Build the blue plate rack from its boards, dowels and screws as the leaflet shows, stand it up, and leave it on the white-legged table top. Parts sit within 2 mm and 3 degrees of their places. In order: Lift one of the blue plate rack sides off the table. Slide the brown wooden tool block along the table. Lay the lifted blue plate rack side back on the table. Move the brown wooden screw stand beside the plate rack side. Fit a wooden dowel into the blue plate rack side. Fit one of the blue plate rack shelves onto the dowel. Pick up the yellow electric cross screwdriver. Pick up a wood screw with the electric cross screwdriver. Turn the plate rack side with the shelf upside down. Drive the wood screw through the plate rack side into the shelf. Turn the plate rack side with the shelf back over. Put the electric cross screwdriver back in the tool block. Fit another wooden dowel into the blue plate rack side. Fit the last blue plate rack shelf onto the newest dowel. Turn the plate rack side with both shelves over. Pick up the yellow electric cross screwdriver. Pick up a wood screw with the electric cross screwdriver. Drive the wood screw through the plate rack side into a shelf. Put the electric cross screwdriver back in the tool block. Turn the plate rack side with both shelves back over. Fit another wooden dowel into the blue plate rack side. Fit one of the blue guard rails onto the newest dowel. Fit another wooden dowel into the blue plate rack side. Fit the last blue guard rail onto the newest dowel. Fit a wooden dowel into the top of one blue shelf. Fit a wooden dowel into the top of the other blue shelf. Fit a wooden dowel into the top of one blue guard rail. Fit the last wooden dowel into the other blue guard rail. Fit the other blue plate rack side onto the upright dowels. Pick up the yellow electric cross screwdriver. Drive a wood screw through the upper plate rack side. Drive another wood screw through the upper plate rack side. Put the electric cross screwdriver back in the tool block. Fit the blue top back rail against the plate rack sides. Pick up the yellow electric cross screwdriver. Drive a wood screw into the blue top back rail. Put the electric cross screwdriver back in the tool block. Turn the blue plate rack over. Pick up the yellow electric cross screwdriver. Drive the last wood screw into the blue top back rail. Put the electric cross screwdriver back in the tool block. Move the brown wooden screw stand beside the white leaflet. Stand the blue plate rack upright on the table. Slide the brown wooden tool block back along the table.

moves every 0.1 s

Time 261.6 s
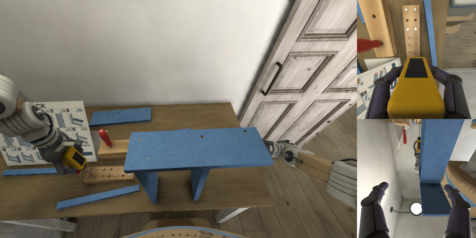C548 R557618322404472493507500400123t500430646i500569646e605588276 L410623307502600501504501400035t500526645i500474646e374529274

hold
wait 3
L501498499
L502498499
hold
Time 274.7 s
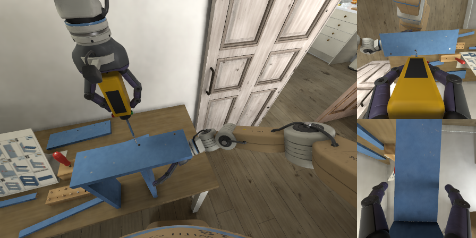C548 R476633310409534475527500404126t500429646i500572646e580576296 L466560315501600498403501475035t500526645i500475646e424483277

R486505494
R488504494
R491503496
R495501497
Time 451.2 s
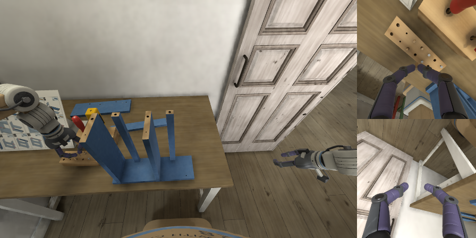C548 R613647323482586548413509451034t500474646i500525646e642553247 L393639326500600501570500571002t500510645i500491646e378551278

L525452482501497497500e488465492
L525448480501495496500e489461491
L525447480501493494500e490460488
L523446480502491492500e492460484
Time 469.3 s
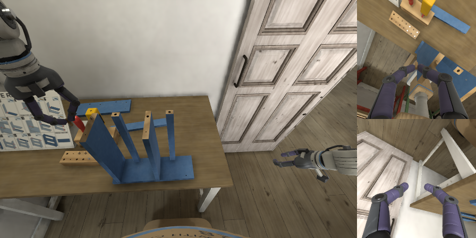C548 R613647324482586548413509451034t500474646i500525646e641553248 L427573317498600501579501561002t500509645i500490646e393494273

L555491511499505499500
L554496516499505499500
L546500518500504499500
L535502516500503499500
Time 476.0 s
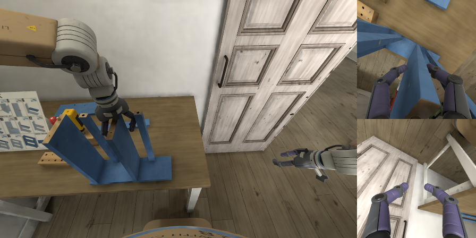C548 R612648324482586548413509451034t500474646i500525646e641554249 L452604327500600501583499556039t500528646i500473646e413511296

L497498497
L497481497
L499465498500501500500
L500457496e503473487
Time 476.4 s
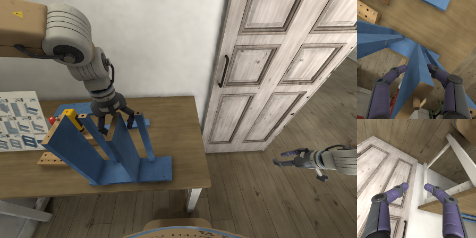C548 R613647324482586547413509451034t500474646i500525646e641553247 L452596326500600500583500556039t500528646i500473646e413506292

L500457496
L500457498
L499458500
L498461500
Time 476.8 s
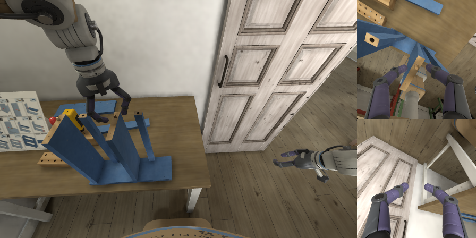C548 R613648324482586548413509451034t500474646i500525646e641553248 L452578326500600500583500555039t500528646i500473646e414496287

L499476499
L499491498
hold
hold
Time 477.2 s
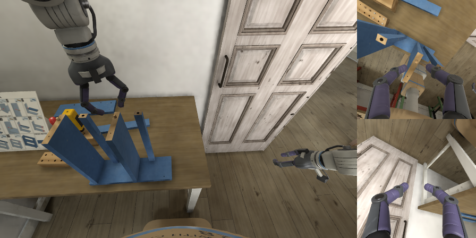C548 R613648324482586548413509451034t500474646i500525646e641553248 L452572326500600500583500555039t500528646i500473646e416493284

hold
hold
L499500498
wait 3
L510495509500496494500t500489500i500511500
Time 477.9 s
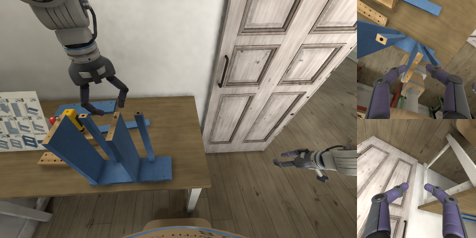C548 R613647324482586548413509451034t500474646i500525646e641553248 L453572326501600500583499556039t500528646i500473646e416493285

L522490521501492488500t500497499i500505499
L528486533502489483500t500497500i500503500
L527484542504486480500t500496500i500504500
L514486550507482480500t500497501i500503501
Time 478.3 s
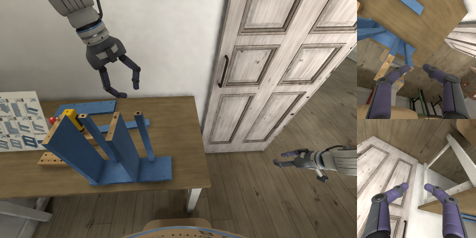C548 R613648324482586548413509451034t500474646i500525646e641553248 L464567340522597504571481567027t500522646i500479646e418497288

L497491554508479481500t500496500i500504500
L478502550507478485500t500496499i500506498
L464513543505478490500t500490497i500513495
L457523532503480494500t500498499i500503499
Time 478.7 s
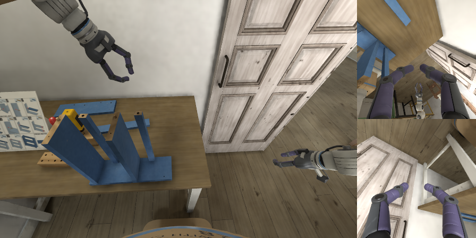C548 R613647323482586548413509451034t500474646i500525646e641553247 L458568362539590522541462583012t500515645i500487644e412507292

L454531523501482497500t500495498i500508498
L453536514499483500500t500504502i500493503
L454540506498485502500t500504502
L455543500497487503500
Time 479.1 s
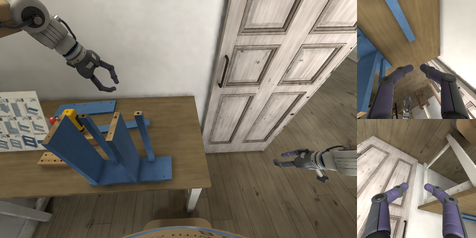C548 R613647323482586548413509451034t500474646i500525646e641553247 L439584369533590529519463591013t500516645i500486646e403517293

L457544496497489504500i500497501
L458545491496490505500
L461545487495491506500
L463545483494492506500
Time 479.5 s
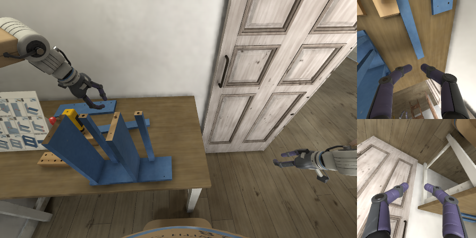C548 R613647323482586548413509451034t500474646i500525646e642553247 L419606366522594527506471596018t500517646i500483646e397526293

L464545479493494506500
L465545474493495506500
L468543471493495506500
L470542468492496506500
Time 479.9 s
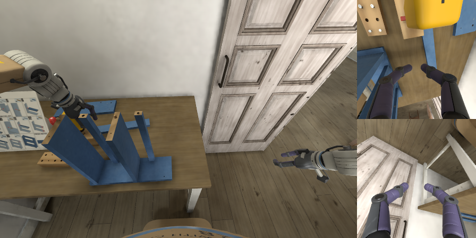C548 R613647323482586548413509451034t500474646i500525646e642553247 L404626355511598517501483598018t500517646i500483646e393535291

L471541466492497506500
L472539463491498506500
L475537462491498505500
L478532464492499505500
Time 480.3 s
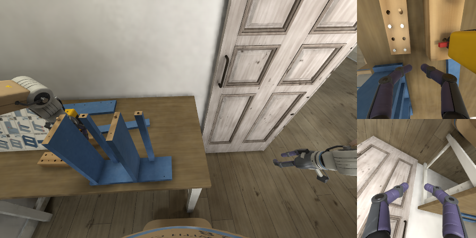C548 R613647323482586548413509451034t500474646i500525646e642553247 L393643339503600505498495600018t500517646i500483646e389543289

L483524470494500504500
L491513482496500502500
hold
hold
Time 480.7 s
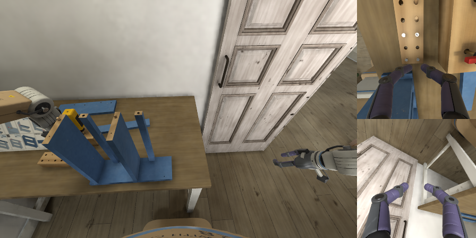C548 R613647324482586548413509451034t500474646i500525646e642553248 L389648334501600500499500600018t500517646i500483646e388546288

hold
hold
hold
L500498499
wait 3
B500504500
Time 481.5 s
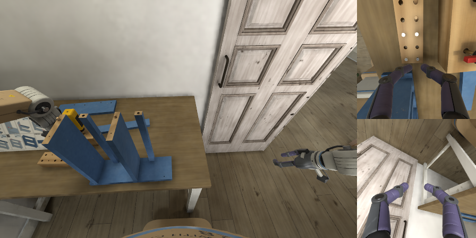C548 R613647323482586548413509451034t500474646i500525646e642553248 L389648334501600500499500600018t500517646i500483646e388546288

B500516500
B500532500
B501543500
B501545501
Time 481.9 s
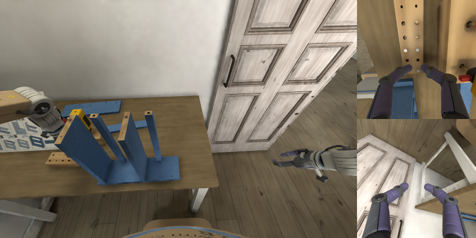C548 R612647324482586548413509451034t500474646i500525646e640553248 L388648334500600500499500600018t500517646i500483646e387546288

B501540501
B500525500
hold
hold
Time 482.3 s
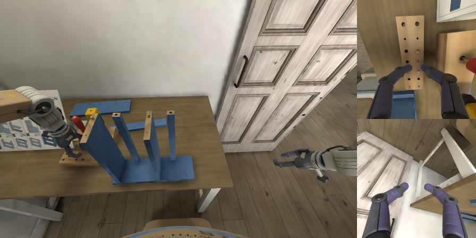C548 R615647323482586548413509451034t500474646i500525646e644553247 L391649334501600500499500600018t500517646i500483646e390546288

hold
hold
hold
hold
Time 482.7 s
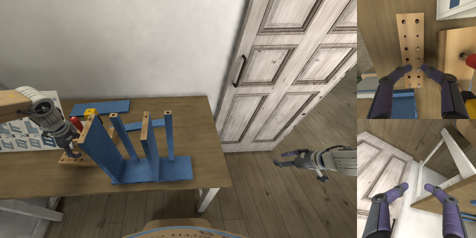C548 R613647323482586548413509451034t500474646i500525646e641553248 L389648334501600500499500600018t500517646i500483646e388546288

hold
hold
L500498501
L498498503
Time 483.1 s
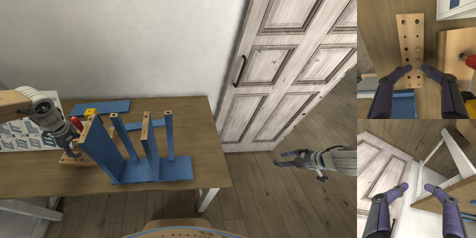C548 R613647324482586548413509451034t500474646i500525646e641553248 L389648334501600500499500600018t500517646i500483646e388546288

L499498502500501501500
hold
hold
hold
hold
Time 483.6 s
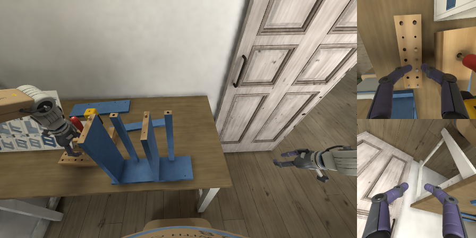C548 R613647323482586548413509451034t500474646i500525646e642553248 L389648335500600500499500600018t500517646i500483646e389546289

L499499498
L498499498
hold
hold
hold
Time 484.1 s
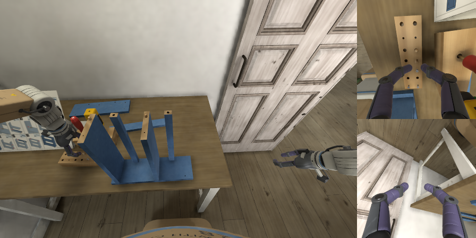C548 R613647323482586548413509451034t500474646i500525646e642553248 L389648335500600500499500600018t500517646i500483646e389546289

L499506499
L498513499501499499500
L498514499
L499510498
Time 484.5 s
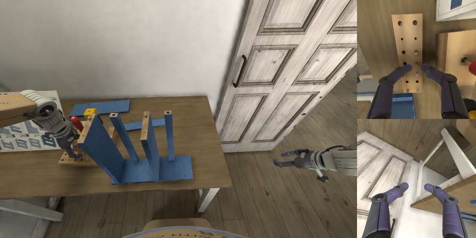C548 R613647323482586548413509451034t500474646i500525646e642553248 L388652335500600500498500600018t500517646i500483646e390550289

L500508499
L500506498
hold
L500500499
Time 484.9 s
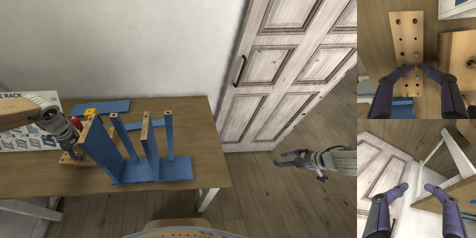C548 R613648324482586548413509451034t500474646i500525646e641553248 L388655335500600500499500600018t500517646i500483646e391552290

hold
hold
Lt500495500i500504501
hold
Lt500495500
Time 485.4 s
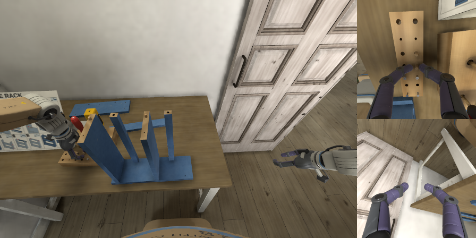C548 R613648324482586548413509451034t500474646i500525646e641553248 L388655335500600500499500600012t500513646i500484647e391552290

Lt500495500i500506500
Lt500495500i500506500
L499501499t500495500i500506500
Lt500499499i500502499
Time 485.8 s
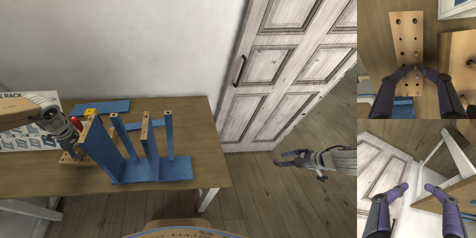C548 R613648324482586548413509451034t500474646i500525646e641553248 L388655335500600500499500600005t500509647i500488647e391552290

Lt500495497i500509496
Lt500489494i500517492
Lt500486493i500521490
Lt500487494i500520491
